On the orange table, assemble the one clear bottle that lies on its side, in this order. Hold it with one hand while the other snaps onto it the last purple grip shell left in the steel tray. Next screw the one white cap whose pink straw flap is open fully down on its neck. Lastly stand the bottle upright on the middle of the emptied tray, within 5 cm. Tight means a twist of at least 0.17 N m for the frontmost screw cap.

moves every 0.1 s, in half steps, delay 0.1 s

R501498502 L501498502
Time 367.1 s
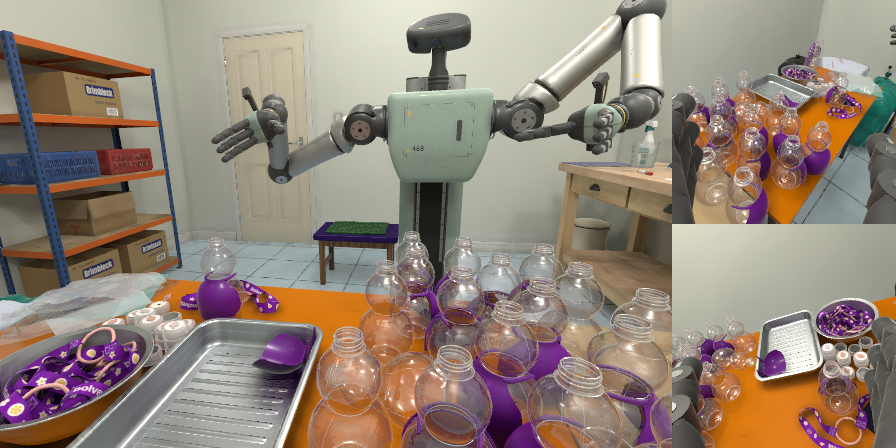C514 R452496449493529405405527515126t500425645i523574647m500574647r477574647e448524571 L608499422412521458457499590126t500576645i523426647m500426647r477426647e693424494

R504502498495502493500t500503500i500496500m500496500r500496500 L501502502507500506500t500496500i500504500m500504500r500504500e513512501
R507508491487508484500t500507500i500493500m500493500r500493500 L502508504519500514500t500492500i500508500m500508500r500508500e534532503
R510514483477512473500t500510500i500490500m500490500r500490500 L504514505533498521500t500490500i500510500m500510500r500510500e542544497
R514518477471514464500t500511500i500490500m500490500r500490500 L504518505545498528500t500489500i500510500m500510500r500510500e538546488
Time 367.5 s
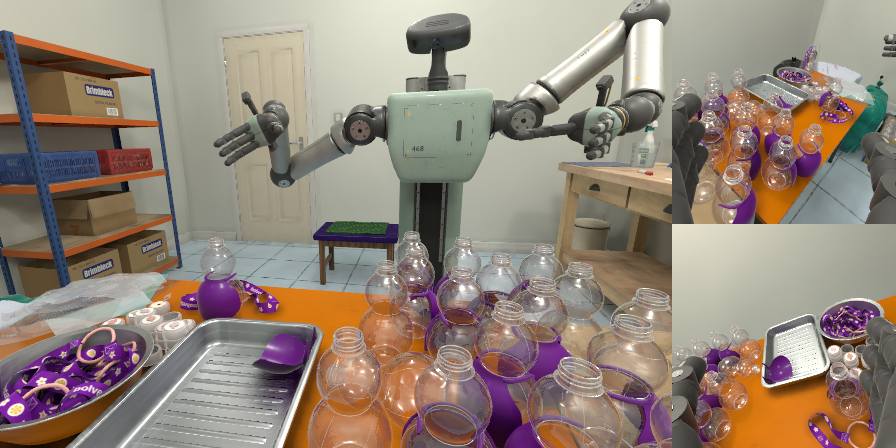C514 R453497447491524403408536517121t500429645i523568647m500568647r477568647e450527572 L608500423410519460457487589121t500570645i523432647m500432647r477432647e696428494

R516518467472516455500t500509499i500490499m500490499r500490499 L503522503551498532500t500495501i500501500m500501500r500501500e532552479
R515512454480514448500t500507499i500489499m500489499r500489499 L503524503554498533500t500485503i500507502m500507502r500507502e532554479
R518498440495506443500t500506500i500489500m500489500r500489500 L502524506556498534500t500503500i500502500m500502500r500502500e531558482
R517484429512500442500t500506500i500489500m500489500r500489500 L502524506556500534500t500501498i500503499m500503499r500503499e530560485
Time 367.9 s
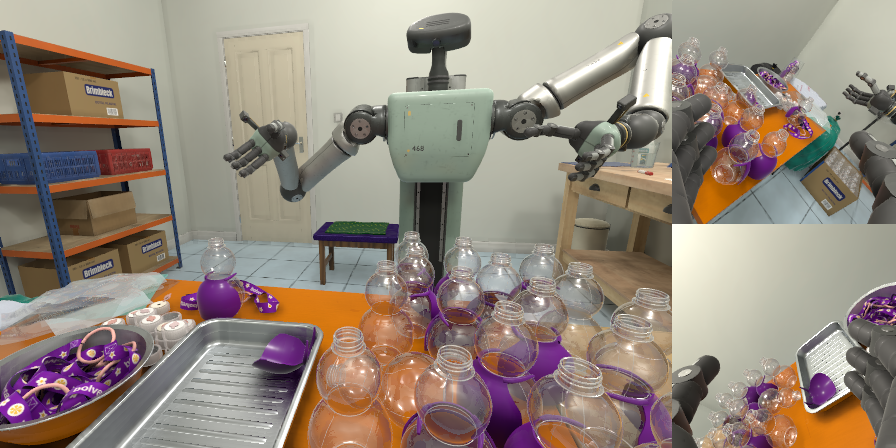C514 R456500438487512402430569517097t500440645i523555646m500555646r477555646e458541568 L608505423407511464464444575103t500560647i523439648m500439648r477439648e704439491

R514480433522498449500t500507500i500489500m500489500r500489500 L502520506553500532500t500502498i500501499m500501499r500501499e525556487
R509482441525498457500t500508500i500489500m500489500r500489500 L502518504544500527500t500495500i500501500m500501500r500501500
R510484448525498461500t500509500i500488500m500488500r500488500e440336463 L502516506541502524500t500501500
R509488461518500471500t500510500i500488500m500488500r500488500e465366474 L502512506531502517500t500499500i500501500m500501500r500501500
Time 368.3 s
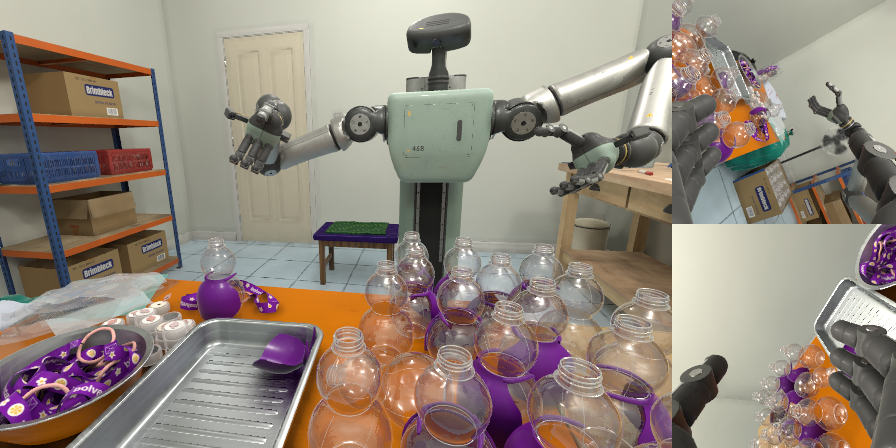C514 R459497423496531405459586530078t500446645i523542646m500542646r477542646e440515555 L608510424406503467481414547102t500561646i523441647m500441647r477441647e710451488

R503496477512502482500t500510500i500488500m500488500r500488500e485408485 L503508503520502511500t500488501i500506501m500506501r500506501
R496502486510502487500t500510500i500495500m500495500r500495500e494458481 L502504504514502507500t500500499i500499499m500499499r500499499
R496500486510502487500t500510500i500495500m500495500r500495500e496496467 L502502504514502507500
R502502484510500487500t500510500i500496500m500496500r500496500e500518454 L499504503514500507500i500497499m500497499r500497499
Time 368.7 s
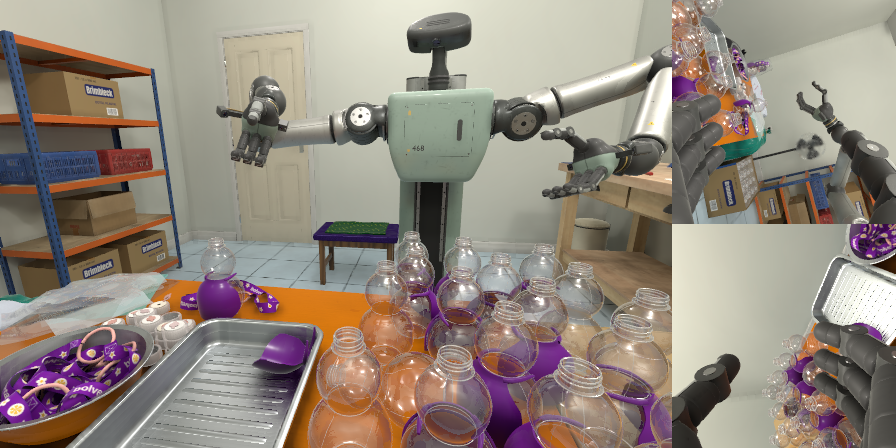C514 R459497418499540408472588539056t500457645i523531647m500531647r477531647e435493551 L609512424405500468489406533095t500556646i523443647m500443647r477443647e712456488

R505500482510500487500t500511500e503524446 L501506502512500508500t500503499
R505500482510500487500t500503499i500498500m500498500r500498500e505526446 L502506504512502508500
R505502482510502487500t500501499e507526445 L502504504515502509500
R507508466516506478500t500502500 L502508504528502514500
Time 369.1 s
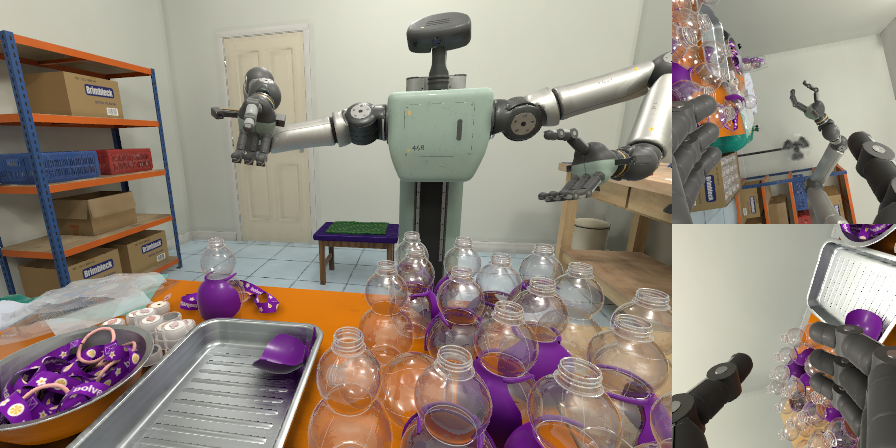C514 R460498414503547412481587545044t500466645i523528647m500528647r477528647e435498540 L609513425405497469495403522102t500561645i523441646m500441646r477441646e714460488

R509518446528510464500t500505500 L502516504543506523500
R514530431536512458500e529484372 L498516501551506528500
R517540423541516458500t500505499i500497499m500497499r500497499e532456384 L492510501556506528500
R513548425542520460500t500514496i500492498m500492498r500492498e538444392 L484502503557506525500
